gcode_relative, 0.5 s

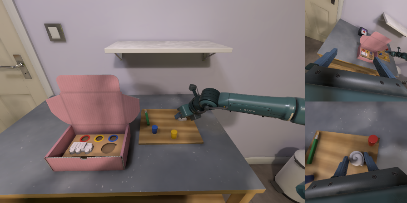R 542 -348 31, 64 4 -77, 6 -100 0, 47. L 348 366 339, 75 -40 -53, -32 -92 24, 110. Base. Head -21 31. Camera 113 -32 417, 80 -31 -51, -36 -93 0

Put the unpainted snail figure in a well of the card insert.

T1 G91 G1 X-11.9 Y22.3 Z23.7 A0.0 B0.0 C3.0 S38.8
